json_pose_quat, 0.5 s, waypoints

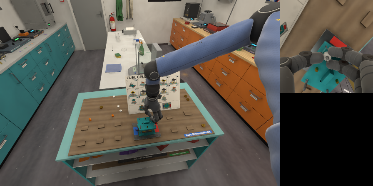R 609 -117 107, -3 -4 -100, -78 -62 5, 6, tips 0 -17 159, 15 12 160, -15 11 160. Base. Head -4 42. Camera 141 -10 760, 74 -4 -67, -6 -100 0
{"arm": {"position": [0.609, -0.117, 0.107], "rotation": [0.025, 0.900, -0.435, -0.003], "gripper": 0.006, "thumb": [0.000, -0.017, 0.159], "index": [0.015, 0.012, 0.160], "middle": [-0.015, 0.011, 0.160]}, "base": [0.000, 0.000, 0.000], "head": [-0.063, 0.733]}

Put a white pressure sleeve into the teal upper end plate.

{"arm": {"position": [0.609, -0.117, 0.106], "rotation": [0.024, 0.900, -0.435, -0.003], "gripper": 0.008, "thumb": [0.000, -0.019, 0.159], "index": [0.015, 0.014, 0.161], "middle": [-0.015, 0.013, 0.160]}, "head": [-0.066, 0.733]}
